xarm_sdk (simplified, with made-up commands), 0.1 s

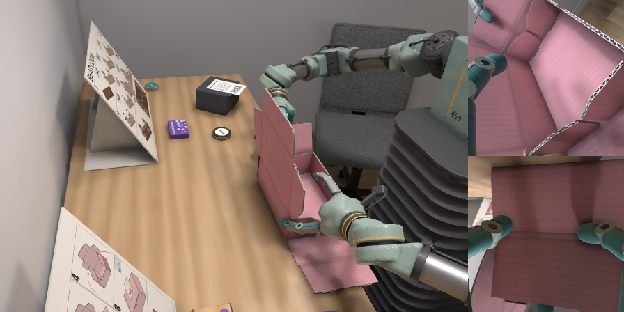R 495 -164 84, 18 92 -35, -82 34 46, 71, tips 0 -45 147, 32 26 145, -39 21 146. L 483 58 83, -1 -92 -38, -89 18 -42, 138, tips 0 89 142, 45 -26 152, -70 -57 140. Base. Camera 850 680 675, -21 -79 -57, -97 23 4
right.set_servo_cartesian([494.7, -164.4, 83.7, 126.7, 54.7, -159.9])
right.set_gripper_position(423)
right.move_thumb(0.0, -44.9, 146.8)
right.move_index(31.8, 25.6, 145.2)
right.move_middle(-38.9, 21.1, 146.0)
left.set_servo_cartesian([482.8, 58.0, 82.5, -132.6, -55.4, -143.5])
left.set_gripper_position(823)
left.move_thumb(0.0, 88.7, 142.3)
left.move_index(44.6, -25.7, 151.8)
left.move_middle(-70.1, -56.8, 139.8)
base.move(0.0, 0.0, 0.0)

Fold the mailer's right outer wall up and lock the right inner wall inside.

right.set_servo_cartesian([495.4, -157.4, 76.5, 129.2, 53.2, -154.1])
right.set_gripper_position(474)
right.move_thumb(0.0, -44.9, 146.9)
right.move_index(47.7, 30.8, 147.5)
right.move_middle(-36.8, 19.3, 145.8)
left.set_servo_cartesian([482.6, 57.6, 76.3, -131.1, -55.1, -144.7])
left.set_gripper_position(735)
left.move_thumb(0.0, 68.5, 149.3)
left.move_index(44.5, -25.6, 151.9)
left.move_middle(-53.1, -28.0, 149.8)
